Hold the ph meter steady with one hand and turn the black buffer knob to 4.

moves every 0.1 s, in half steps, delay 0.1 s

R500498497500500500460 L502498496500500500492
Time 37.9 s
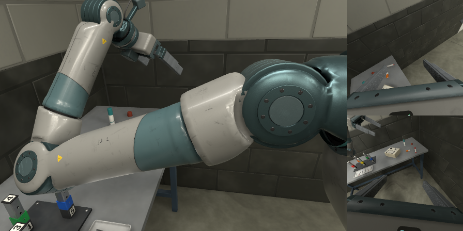C526 R619560415426561528556532577128e725575366 L493544427543560567579510440128e439570336

R485502496501498502460 L492504503497496500500
R459510495504496502460 L476512515494490499500
R424520493508494504460 L455526530489480498500
R394528493511492505460 L436536541484474499500
R374534492512490506460 L423546548482468498500
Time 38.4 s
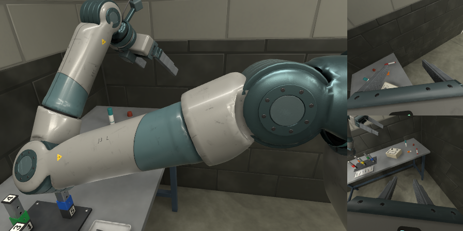C526 R609563414424559528553530579046e718579370 L487548432538564567585506447120e438569336

R365536491513488508460 L420548550480466500500
R365536491513488508483 L420548550480466500500
R367536490516488508500 L422548549480466500500
R367536490515488507500 L422548549480464500500
R366538488515488507500 L421550547480464500500
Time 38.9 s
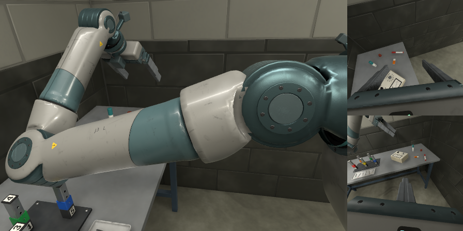C526 R583571413420553527545525586000e701588376 L472558442524572565594499466120e437565337

R365538491513488508500 L421550547480464500500
R365538491513488508500 L421552547480466500500
R367538493514490509500 L421550547480466500500
R368538491514490509500 L422552546480466500500e488424521
R368540491513490508500 L424552545480464500500
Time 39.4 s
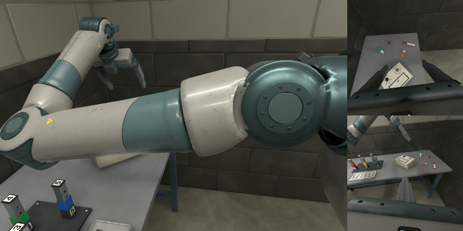C526 R551580412414546524535518592000e675599378 L453571454509583556600494493120e434552341

R368540491513488508500 L427554545480464500500
R367542493515488507500 L426556544481464501500
R367544493515488507500 L426556544481466501500
R369544493515488507500 L428558540482466498500
R369546493513490508500 L428558537482466498500e535358586
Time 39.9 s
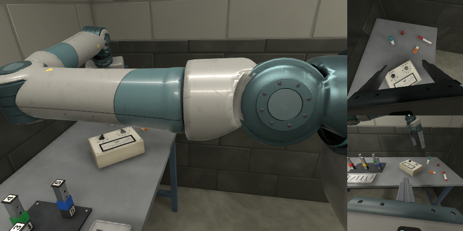C526 R523589410410540520526511596000e654604376 L437584463497590543598494519120e434527349

R370548495513490508500 L431562537482464498500
R372550496513490508500 L435566537481464501500
R380550498513490508500 L446568534483468500500
R396548499512490506500 L460566526486472501500
R417542501511492505500e443478506 L473558517487478499500
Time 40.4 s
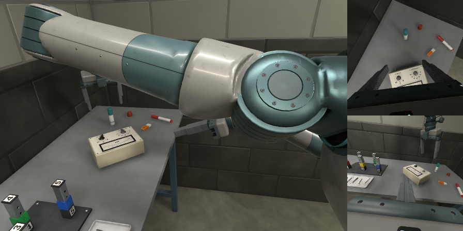C526 R496599410407533516518503598000e635604373 L424598471489595528591498542120e445510370

R440534502508494504500e464466521 L486546508491482501500
R464524501e480468524 L496530501494488502500
R484512502e492478516
Re496488508 L502502496
hold
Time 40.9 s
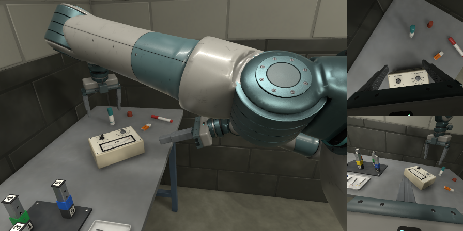C526 R487604410406531514515500599000e631600376 L422605472487597522587500550120e449511378

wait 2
L503496498
R503498498 L504494495
R504496495 L503492493
L503492493
hold
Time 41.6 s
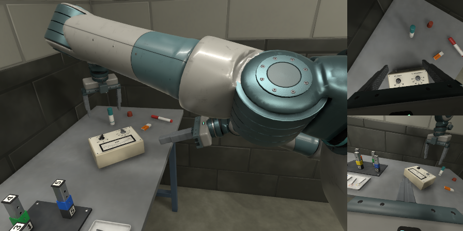C526 R488604410406531514515500599000e631600376 L422605472487597523587500550120e449511377

hold
R506512498 L505514494
R509526496 L507532490
R512540496 L508550487499498498500
R509542496 L508556487
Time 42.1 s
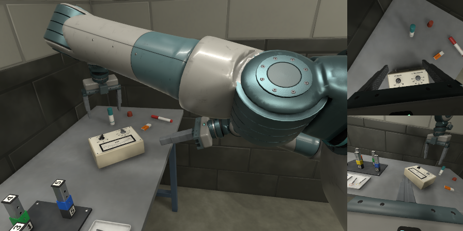C526 R488607410406531514515500599000e632601375 L422608471487597522587500550120e449512378

R503538498 L507550490
R499530498 L507538493502500499500
L504520495
L504508495
hold
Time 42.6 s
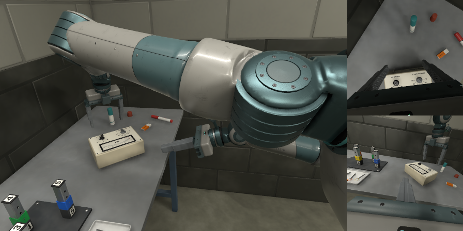C526 R489614410406531514515500599000e633603374 L423617470488597522586500551120e449515379

R500498497
hold
hold
hold
R500498497 L502512496
R496498498 L502530496e516510526
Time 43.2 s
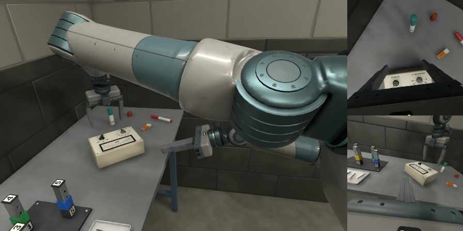C526 R488614410406531514515500599000e632603374 L423618470488597522586499550120e449516379

R492498499 L505554494500500503500e521516532
R490498500 L507564490e521518532
R490496500e488482511 L512554482e508518514
R489496498e490478517 L516534474e498510501
R489496498e491474519 L521514465e489496485
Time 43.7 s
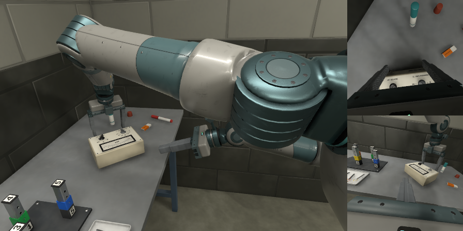C526 R486614411406531514515500599000e631601375 L424629468487597522586501550120e451518383

R492498499e491476519 L526502454
R494498499 L534500438
L543500422
R499496496 L549500411
L553502405e471480442
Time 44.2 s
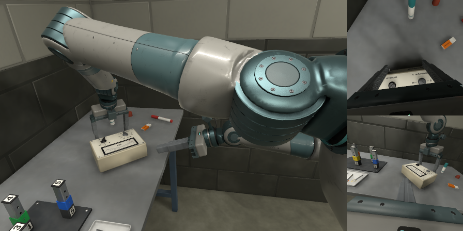C526 R484614411406531514515500599000e630598377 L431629458486596523587500550120e447511374

L553502405e471488442
L552502408e475486444
L553504405e482482454
L552504408e488478462
L546504420e493478473
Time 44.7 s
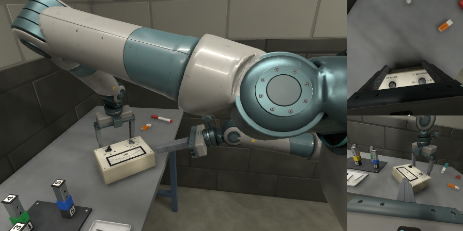C526 R484614411406531514515500599000e630598377 L440629442486596523587501550120e442506363

L535502435e497484482
L521502458e499492491
hold
hold
hold
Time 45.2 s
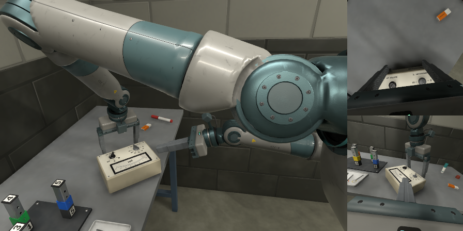C526 R484614411406531514515500599000e630598377 L444629434486596523586500550120e442502360

hold
L499458498499500498508
R502498496 L495418504497502500460
L495402504496514501460
L500422493492526499460
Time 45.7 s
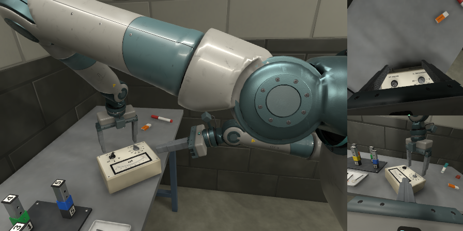C526 R484614411406531514515500599000e630598377 L444622435487597522587500550101e443499359

L501454477488536497460
L498470467485540496460
L498480460484542499479
L497484455484542499500
L498490452486540498500
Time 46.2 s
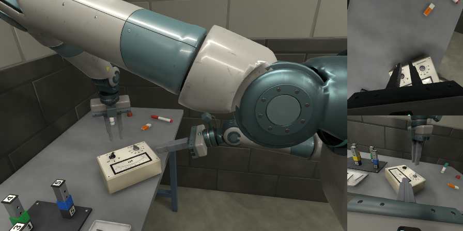C526 R484614411406531514515500599000e630598377 L443613430493598516597502525026e442493353

L498496452486540498500
L498500452486540498500
L497504451484542499500
L495508452483542497500
L497512455486540498500
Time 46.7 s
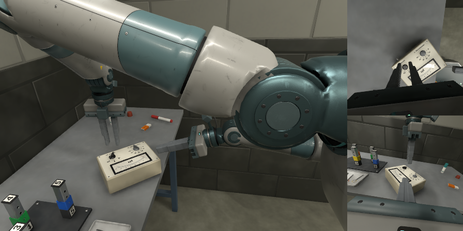C526 R484614411406531514515500599000e630598377 L442613419499600506600502492026e440494347

L497516465488534497500
L500516476490526500500
L501510487494516499500
hold
hold
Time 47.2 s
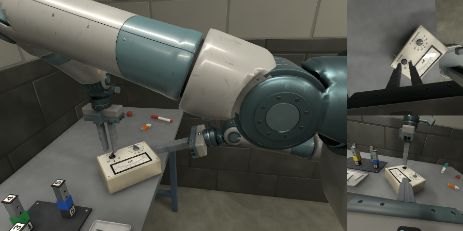C526 R484614411406531514515500599000e630598377 L441617415501600499597499475026e439497347

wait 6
L502498499
hold
L502500499
hold
hold
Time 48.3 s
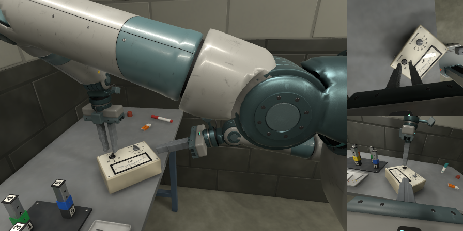C526 R484614411406531514515500599000e630598377 L442617415501600499597499475026e439498347

hold
hold
Re499484513
Re502474523
Re504464529
R496508501 L500504500
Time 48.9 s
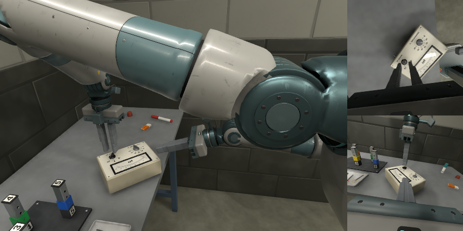C526 R484614411406531514515500599000e630596380 L442617415501600499597499475026e439498347

R487520502 L498512501
R482534503501498502500 L496522501501500502500
R486540501 L497526500
R494538499e485486506 L499524498
R500530497e490488507 L502516499
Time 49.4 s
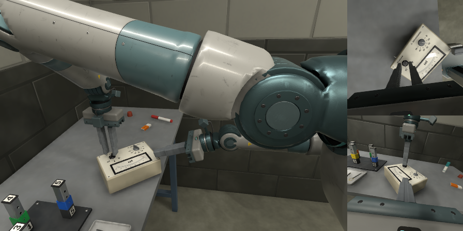C526 R481620412406530514514500599000e628593381 L441621416500600500597500475026e438501348

R503518498e493488507 L502508499
Re494490505
hold
R503510498 L500500497500500500474
hold
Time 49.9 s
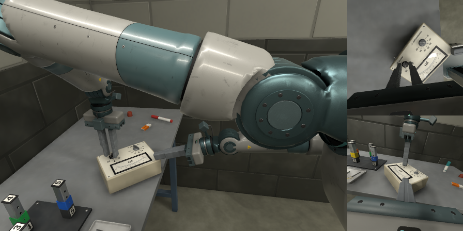C526 R481622412405529514514500599000e627591382 L441623416500600500597500475026e438503348

hold
hold
hold
hold
hold
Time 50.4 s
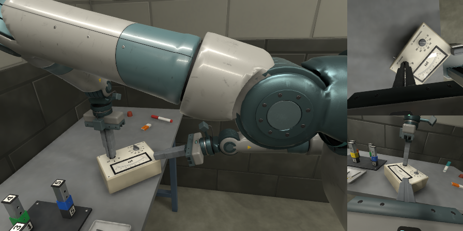C526 R481622412405528514514500599000e627591382 L441623415500600500597500475004e438503348

hold
L500498497501470502500
L500498497501438502500
L500498497501404502500
L500498497500388500500e512482521
Re494496502 L499498498500378500500
L499498498500376500500
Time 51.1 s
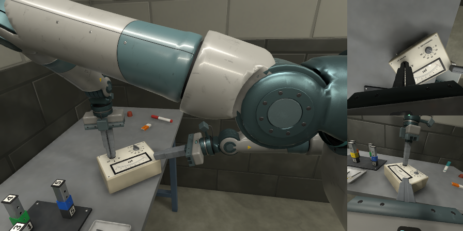C526 R481622412405528514514500599000e627591382 L441623415500600500598500519004e439501350

L499498498500374500500
L499498498498378501500
L498498497498392501500
L498498497498414501500
L498498497500446503500
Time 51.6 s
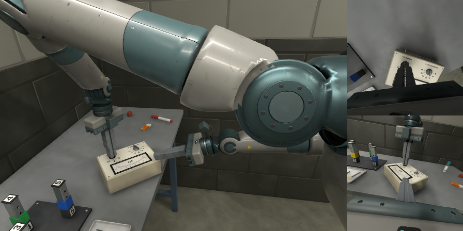C526 R481622412405529514514500599000e627591382 L441623416500600500548500588004e443495355

hold
hold
hold
hold
L498498497501500502522
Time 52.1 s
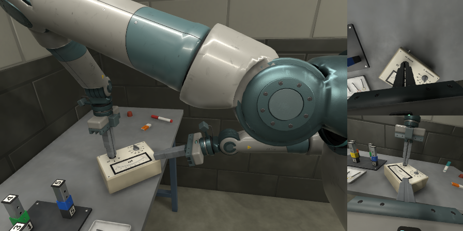C526 R481622412405529514514500599000e627591382 L441623416500600500525500597004e444493357

hold
hold
L500496497
R508506497 L500492497
R527486493e524508502 L500468497
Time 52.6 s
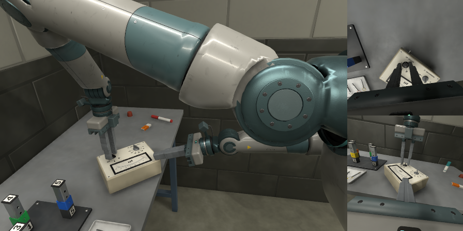C526 R481622412405529514514500599000e627591382 L441623415500600500525500597026e444493357

R552462490499500496540e551516503 L503444498500502500500
R584442486500500497540e584522504 L510436490500510500500
R606434480502500499540e602520505 L525444480500520500500
R620444478500500500526e615516506 L540464464498532501500
R624452477e618510504 L551478454498540501540
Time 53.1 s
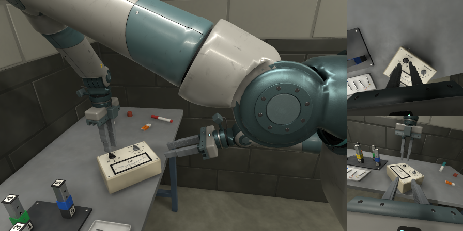C526 R495614410406531514515499599057e639596382 L443613414500600501532500595026e446486354

R625458479e622504501 L557488446498546501540
R625464479e620496500 L561492444500548500540
R608470479e605492498 L564498442499548498540
R584478484e580490499 L566500440499548498539
R551486488e547490501 L564506442499548498500
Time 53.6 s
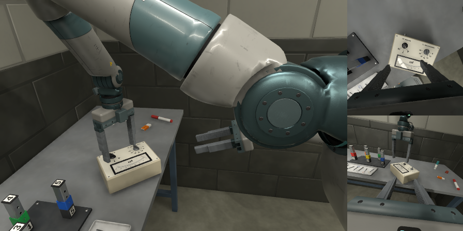C526 R520606406406531514515500599060e665598381 L455612403499600500561500579119e449478350

L562512443500548500500
L560524447500548500500
L554536451500544500500
L535560467499532498500
L517580486
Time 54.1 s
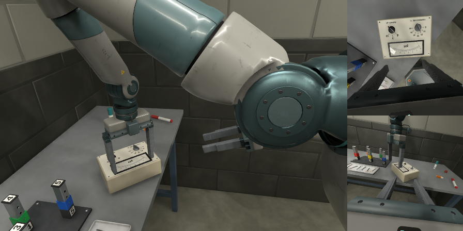C526 R524605405406531514514500599060e671597380 L467616392499600500584501554120e451475351

L503582500
L495568506500500500500
L496538505
hold
hold
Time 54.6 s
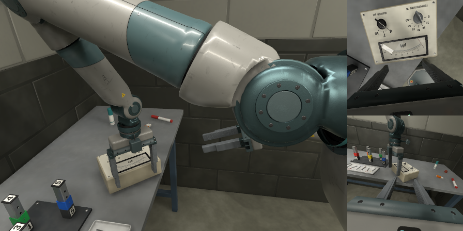C526 R524605405406531514514500599060e671597381 L467630393500600499586500550120e445489356

L503498498
hold
hold
hold
L497496512
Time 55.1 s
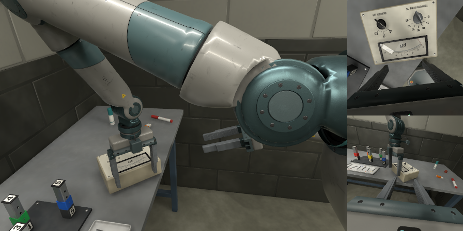C526 R524605405406531514514500599060e671597381 L467631393500600500586500551120e445490356

L490496527502500499500
L477496551
L465498567
L453498585e488542511
L446498596
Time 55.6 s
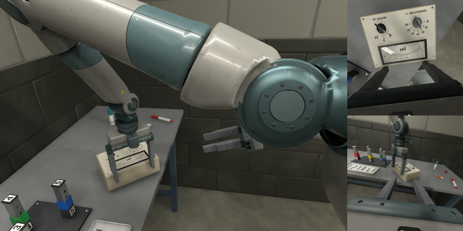C526 R525605405406530514514500599060e671597381 L464630400501600499586499550120e444492356

L446496596
R502498499 L447496595
L448494592
L448494589
L454496577
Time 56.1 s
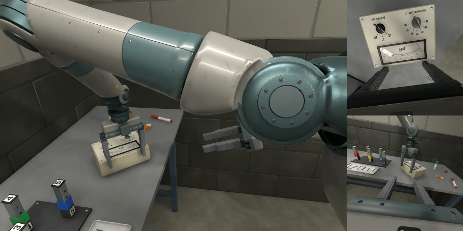C526 R525605405406530514515500599060e671597381 L453630419501600499586500550120e441503358

L466496559
L479496535
hold
hold
hold
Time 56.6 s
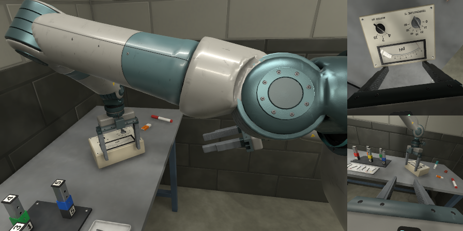C526 R525605405406530514514500599060e671597381 L448630429500600500586500550120e440510361

hold
hold
L509476486501500502508
L516452474
L522418462
L522392462
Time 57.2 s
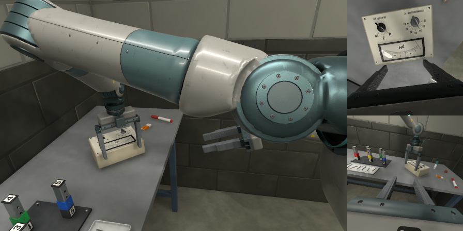C526 R524605405406531514514500599060e671597381 L449624426500600501586500550128e440505358

L518374467
R502498499 L514370475
L510388483
L506412488
L504446492
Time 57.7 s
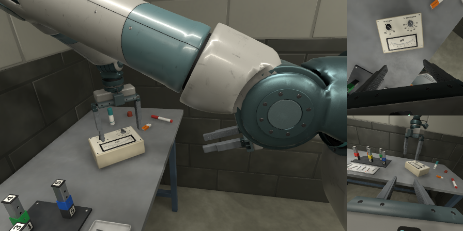C526 R525605405406530514514500599060e671597381 L452601421500600501586500551128e444487349

hold
hold
hold
hold
hold
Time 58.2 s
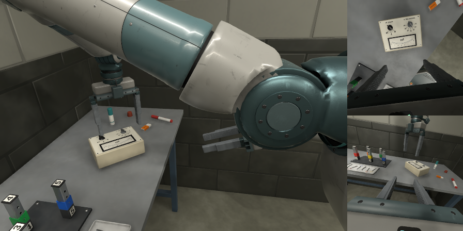C526 R524605405406531514514500599060e671597381 L452598421500600500586500551128e444485348

hold
hold
L500498497
hold
hold
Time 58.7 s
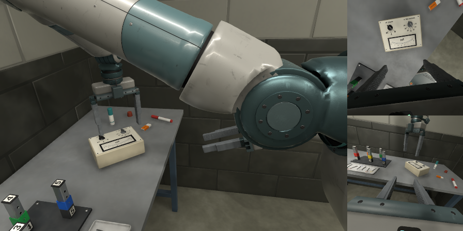C526 R524605405406531514514500599060e671597381 L452598421500600500586500550128e444485348

done
